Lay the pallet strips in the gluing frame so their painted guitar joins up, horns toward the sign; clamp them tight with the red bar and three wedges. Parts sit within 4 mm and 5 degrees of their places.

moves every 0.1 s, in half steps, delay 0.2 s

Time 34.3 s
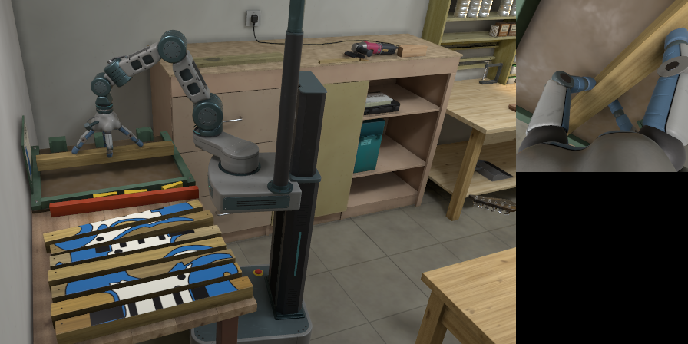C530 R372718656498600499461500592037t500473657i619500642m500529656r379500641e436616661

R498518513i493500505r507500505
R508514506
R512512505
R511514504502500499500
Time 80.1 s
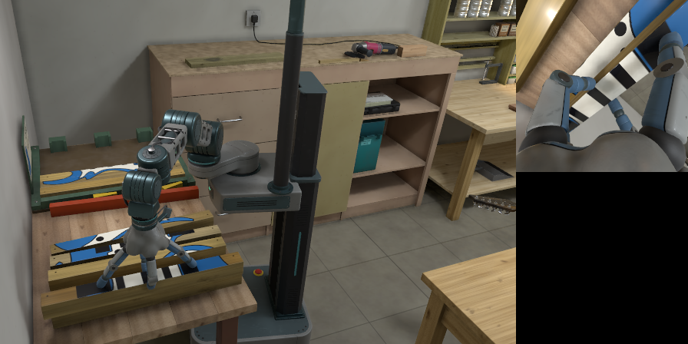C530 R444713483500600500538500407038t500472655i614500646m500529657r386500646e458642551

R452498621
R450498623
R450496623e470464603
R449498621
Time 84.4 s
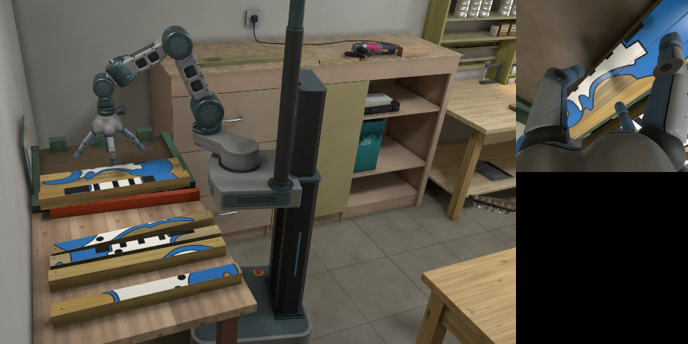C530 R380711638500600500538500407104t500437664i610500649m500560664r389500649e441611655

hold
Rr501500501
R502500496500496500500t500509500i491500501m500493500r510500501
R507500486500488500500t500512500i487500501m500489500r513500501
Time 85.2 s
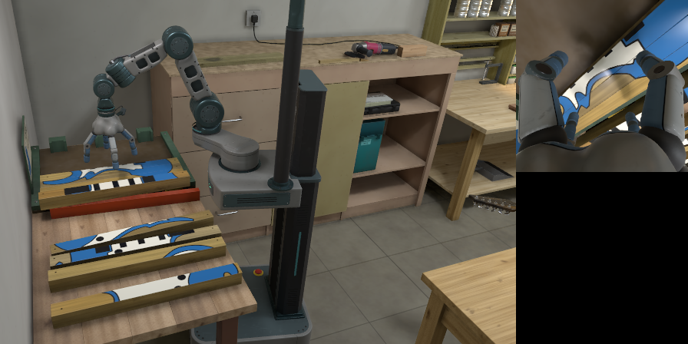C530 R381711635500600500546500411146t500418658i583500658m500583658r418500658e441610654

R526496435497440500500t500512500i489500500m500488500r512500500
R528498431500442500500t500513500i488500500m500488500r512500500
R531500428500446500500t500512500i489500500m500488500r512500500
R533508422500462500500t500512500i489500500m500488500r512500500
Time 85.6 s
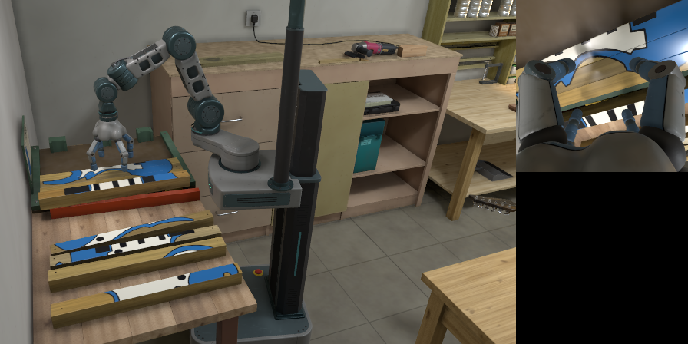C530 R386710623500600499577499437119t500432657i570500658m500569657r431500658e443610650

R532512424500478500500t500510500i489500500m500488500r512500500
R526512438t500505500i489500500m500495500r505500500
R517508459t500503500i495500500m500495500r505500500
R508506482497500500500t500501500i499500500m500498500r502500500
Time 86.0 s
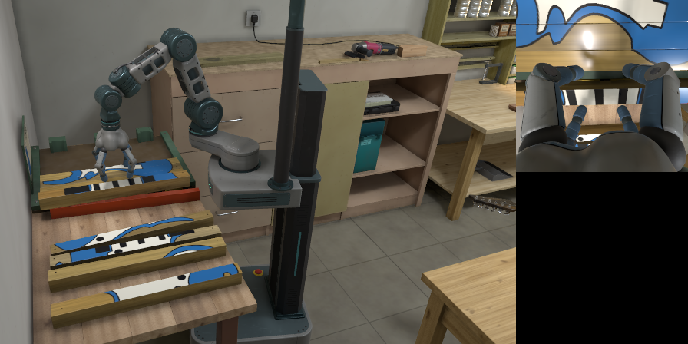C530 R393712607500600500592500462089t500447657i557500658m500555658r445500658e443610643

R502502496t500507499i491500498m500489498r511500498
Rt500501500i497500500m500498500r502500500
Ri499500500
hold
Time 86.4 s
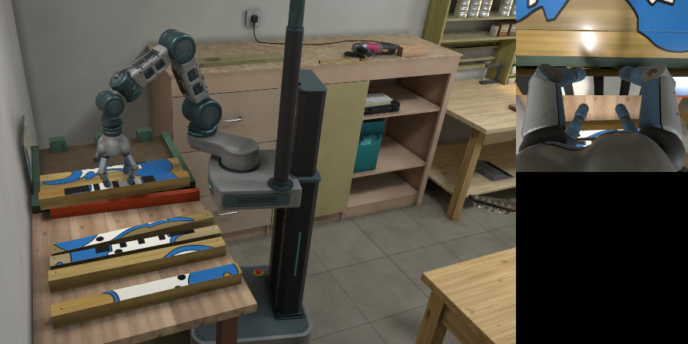C530 R395713602500600499593499463079t500452657i550500657m500550657r451500657e443610641

Rm500501500
R500500500
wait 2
R490500495503500500500
R482500492
R478500490504500502500
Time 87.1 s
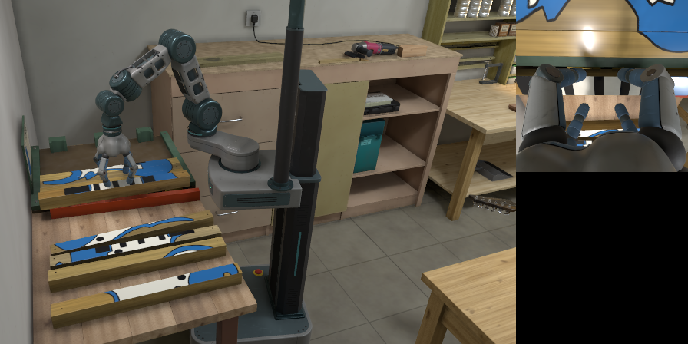C530 R395713602500600499593499463079t500451657i549500657m500549657r451500658e443610641

R481500493504500502500
R488500495
hold
hold
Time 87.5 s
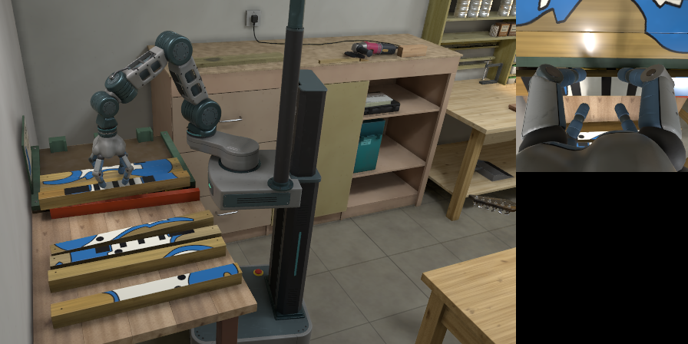C530 R391713600500600501593501463079t500451657i549500657m500549657r451500658e440611638

hold
hold
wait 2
R500514500
R500530500
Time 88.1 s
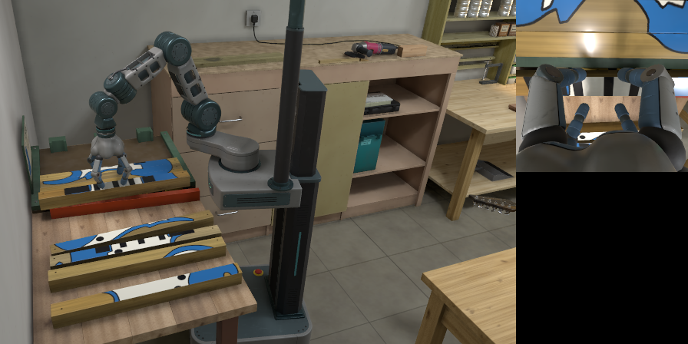C530 R390713600499600502593501463079t500451657i549500657m500549657r451500658e440611637

R500534500
R500528500
R500524500
R500520500t500505500i495500500m500495500r505500500
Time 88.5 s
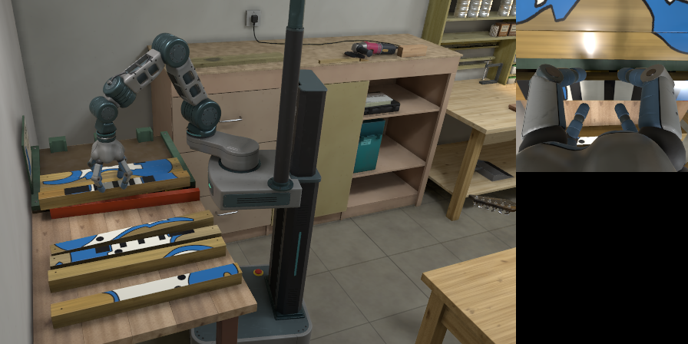C530 R390718600499600502593501463079t500451657i549500657m500549657r451500658e438612636

R500512500
Rt500505500i495500500m500495500r505500500
Rt500505500i495500500m500495500r505500500
Rt500505500i495500500m500495500r505500500
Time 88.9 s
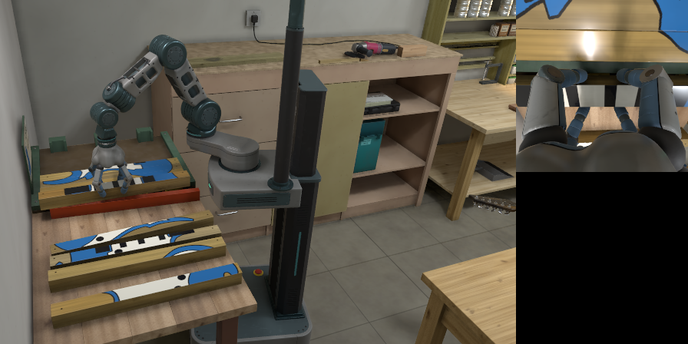C530 R390722600499600502593501463073t500455657i546500657m500546657r454500658e436613634

Rt500501500i499500500m500499500r502500500
Rt500510497i484500495m500484495r517500495
Rt500520493i469500488m500468488r532500488
R500496500t500527489i460500481m500459481r541500480
R500480500m500461482r540500481
R498460501499500498500
R493452514
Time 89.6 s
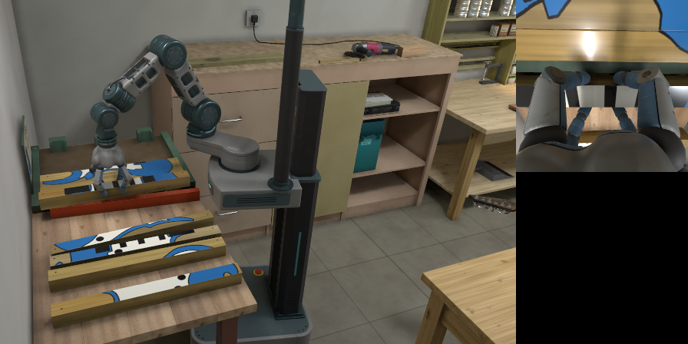C530 R390722600500600502593501463062t500460657i540500657m500541657r459500657e436613635

R486456533497500500500
R474476565
R462492591
R454500609
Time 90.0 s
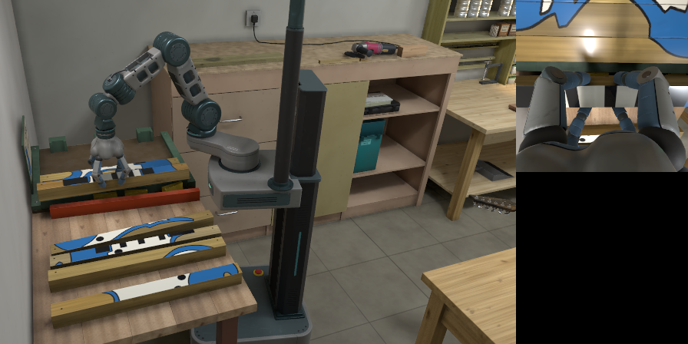C530 R389714603500600500593500463062t500460656i540500657m500541657r459500657e439611639

R451502614502502499500
R452502618
R450502617
R452500613
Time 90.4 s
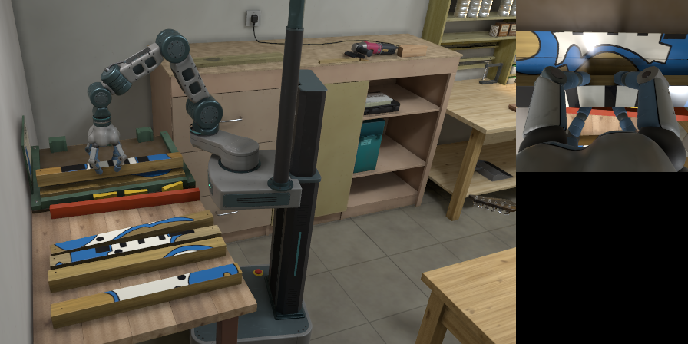C530 R380713624500600500593500463062t500460656i540500657m500541657r459500657e437612648

R457500603
R467500578
R478498551
R488496523
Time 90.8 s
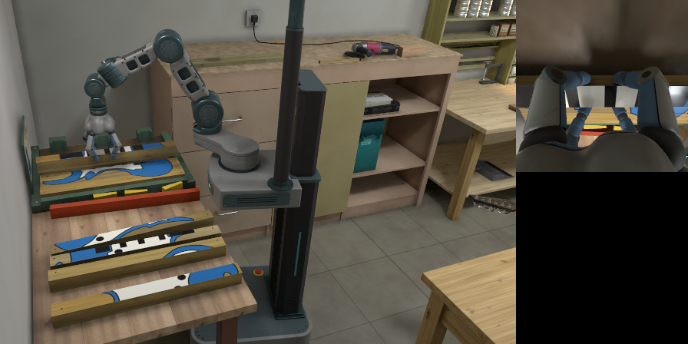C530 R370714647500600500593500462062t500460656i540500657m500541657r459500657e433615657

hold
hold
R502498499
hold
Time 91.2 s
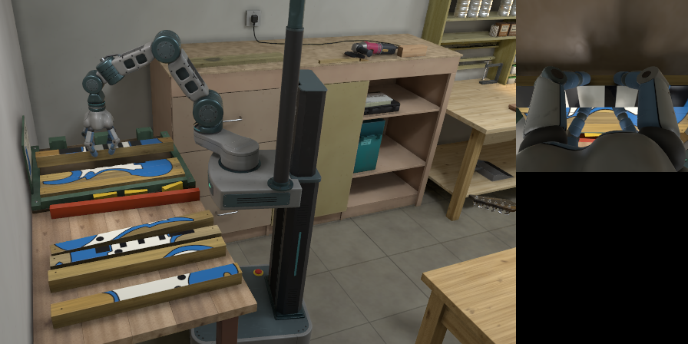C530 R367715654500600500593500462062t500460656i540500657m500541657r459500657e431616660

hold
hold
R499514498500502503500
R499532498498502504500e492512507
R502540499
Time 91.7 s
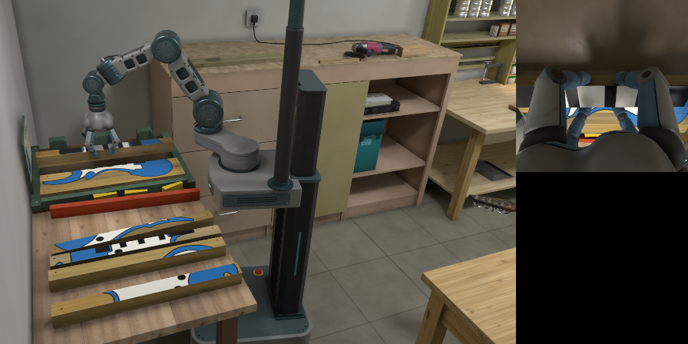C530 R367715654500600500593500462062t500460656i540500657m500541657r459500657e431616660

R504536502500500503500
R508526501
R514516504500500500500
R511514506500500497500
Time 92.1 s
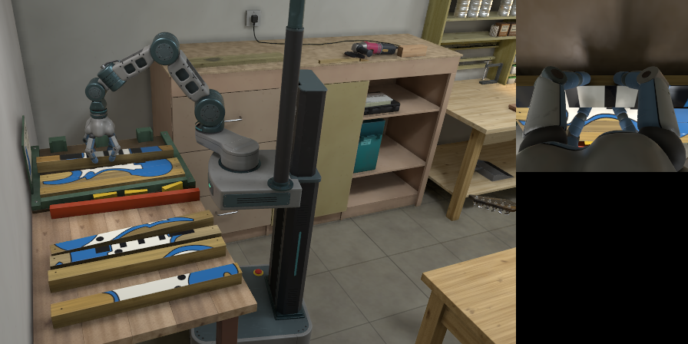C530 R367722654497600500592502461062t500460656i540500657m500541657r459500657e429618661

R504516502502500496500
R500520500503500495500
R498520501502500496500t500519494i470500488m500470488r530500488
R498512501500500497500t500506498i490500497m500489497r511500497
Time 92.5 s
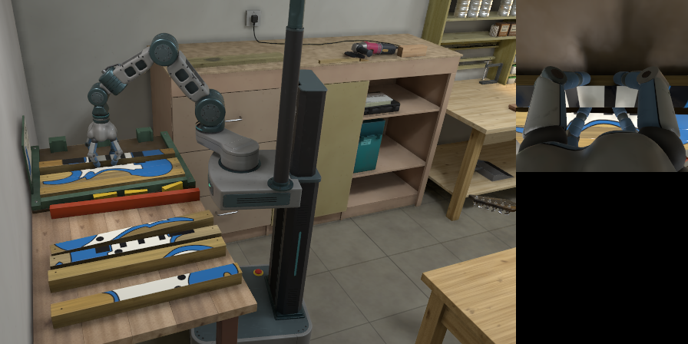C530 R369727654498600500592502461062t500460656i540500657m500541657r459500657e428619661

Rt500499500i501500500m500501500r499500500
Rt500497500i503500500m500503500r497500500
Rt500495500i504500500m500505500r495500500
Rt500493500i507500500m500506500r493500500
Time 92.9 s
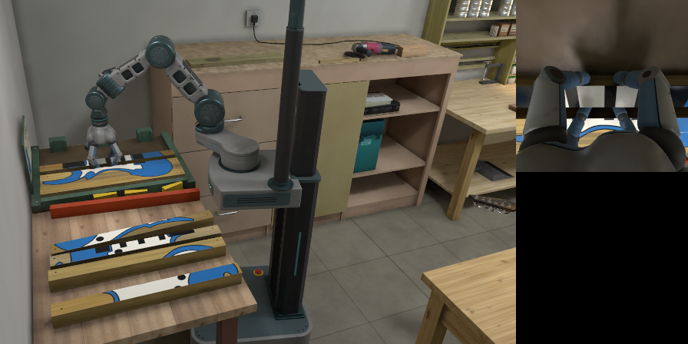C530 R368729655501600501592500461064t500459656i541500657m500542657r458500657e425621660

Rt500493501i507500500m500506500r494500500
Rt500497501i504500500m500503500r497500500
R500498500499500498500
R500496500492500497500
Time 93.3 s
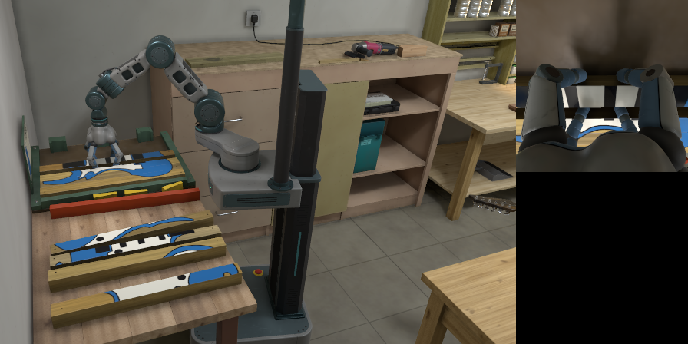C530 R368729655501600501592500461078t500451657i548500657m500548657r451500657e425621660

R498492501482500492500
R500488503474500488500
R502486499470500486500
R507488486472500490500
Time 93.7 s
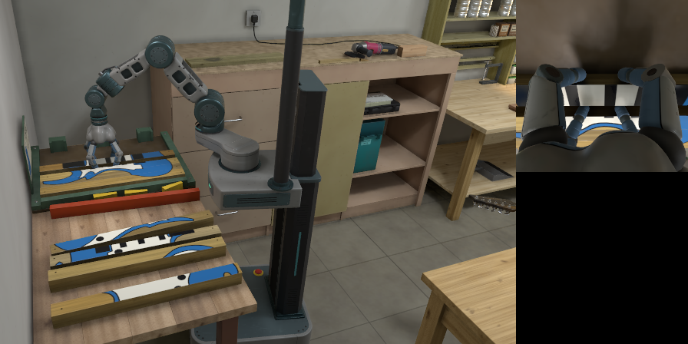C530 R368728654503600495592495462080t500451657i549500657m500549657r450500657e425621662

R510492475478500493500
R514496467488500495500
R514498467i499500501
R509500479i498500501
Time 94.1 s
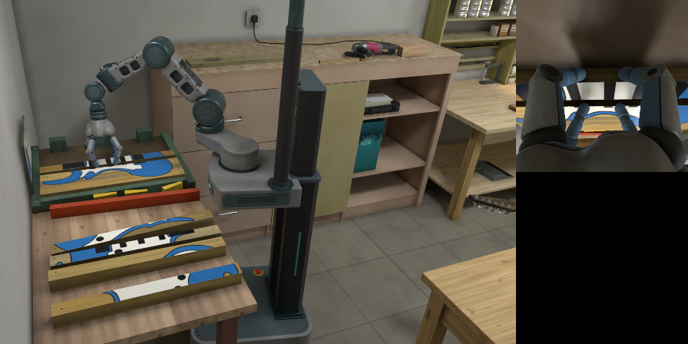C530 R370726652511597477591481464080t500450658i550500657m500549657r452500657e422624669

hold
Ri497500500
R500500497
hold
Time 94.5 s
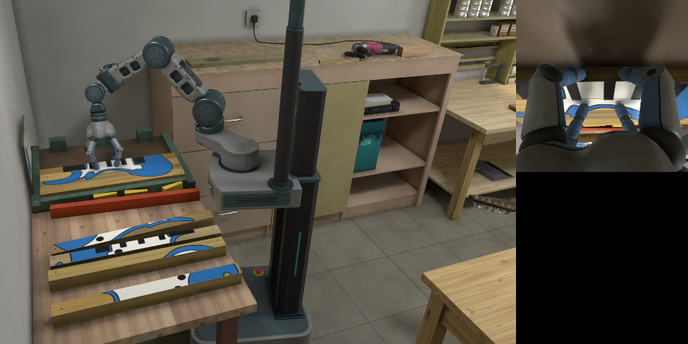C530 R371726648512596475591480464080t500450658i551500658m500549657r451500657e422623667

R498496501504500502500t500499500i499500499m500502500r498500500
R495488510512500505500
R495470512518500508500i500500499
R498446510518500508500t500499500i501500500
R505436496517500507500t500503500i496500500m500497500r503500500
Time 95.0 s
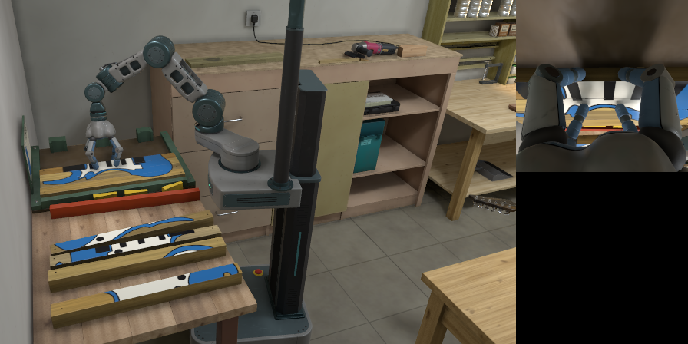C530 R371725648510597479591482463082t500450658i550500657m500550657r450500657e424622666

R512444477512500505500t500507499i490500499m500491499r510500499
R524464448510500502500t500503500i496500500m500496500r504500500
R541484419507500502500t500498500i503500500m500502500r498500500
R553496396m500504501
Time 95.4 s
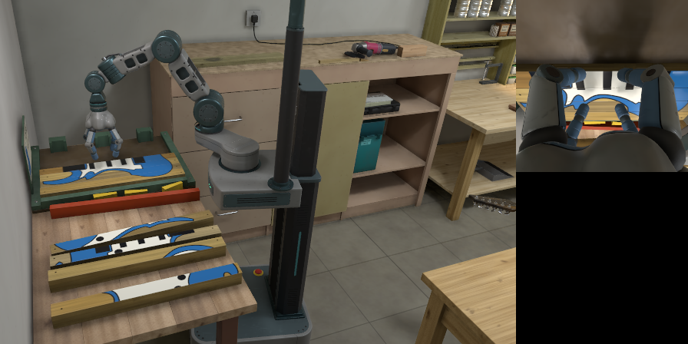C530 R371713648505599489592491462077t500452657i546500657m500548657r452500657e432616662

R556502385503500500500t500498500
R558502381503498500500
R560502380503498500500
R561502381503500500500
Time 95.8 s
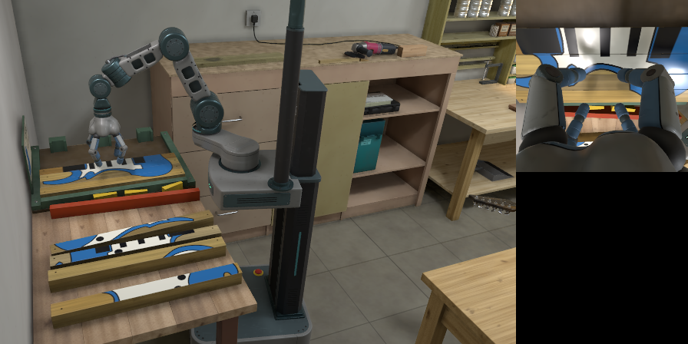C530 R381712628504600493592494461079t500451657i548500657m500549657r451500657e438612653

R559502382501500502500
R559502382501500502500
R561502381503500500500
R560502380503500500500
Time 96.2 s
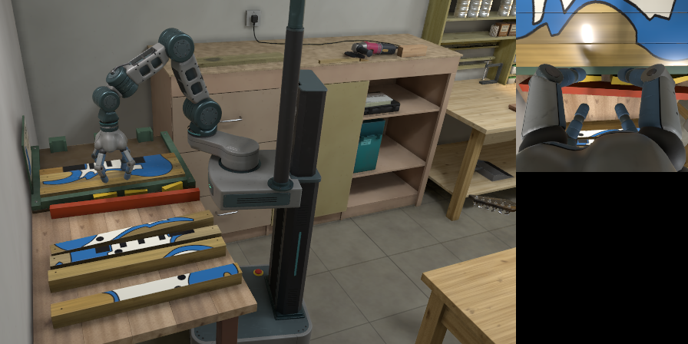C530 R393712603502600495592496461080t500451657i549500657m500549658r451500657e442610642

R560502380501500502500
R559502382501500502500e502512432
R559502382501500502500
R559504382503500500500
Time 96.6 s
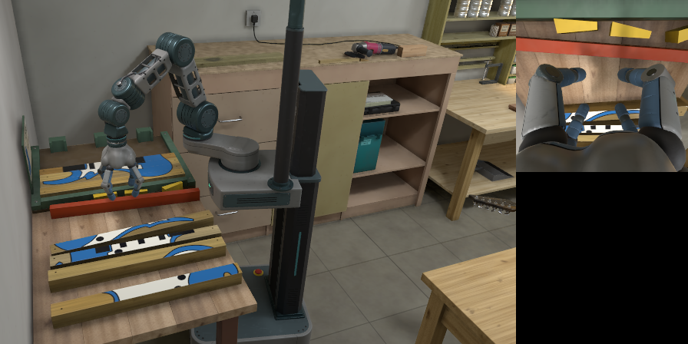C530 R406713578501600498592498461080t500451657i549500657m500549658r451500657e443610628

R560506380501498502500
R556518385501498502500
R551538400
R540548421
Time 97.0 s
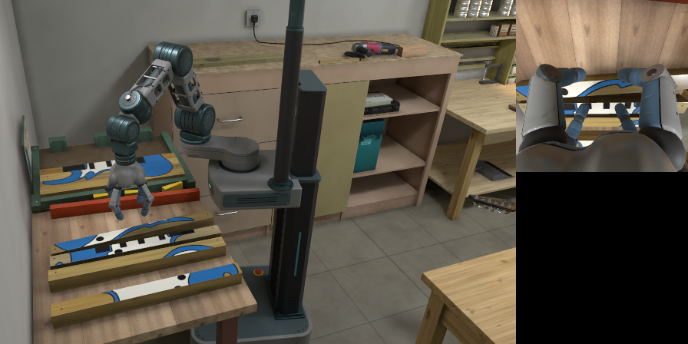C530 R418713553500600500592500461080t500451657i549500657m500549658r451500657e444613611

R528542444
R515526468
hold
R499502498
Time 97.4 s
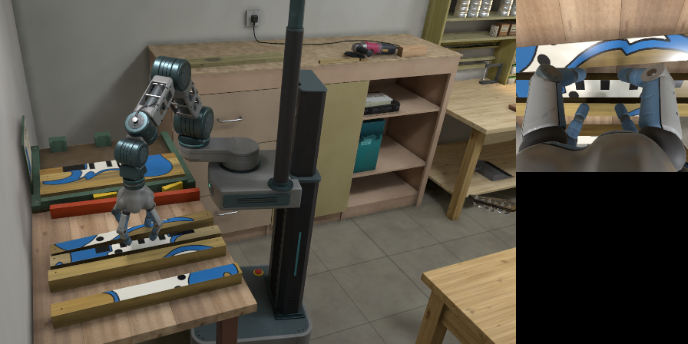C530 R427722536500600501592500462080t500451657i549500657m500549658r451500657e445619594

hold
hold
hold
hold
